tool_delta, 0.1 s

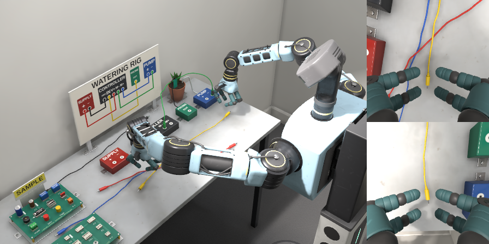R 160 1271 1652, -11 99 -10, -72 -1 69, 21, tips 19 -18 109, 19 19 109, -19 19 109, -19 -19 109. L -170 1268 1267, 4 99 11, 90 1 -43, 21, tips 19 19 109, 19 -19 109, -19 -18 109, -19 18 109. Base. Camera 1340, -1 64 77, 100 2 0

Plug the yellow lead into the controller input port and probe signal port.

R502496523502483485501t500499500i500500500m500500500r500500500 L471501524499487506499t500500500i500500500m500500500r500500500
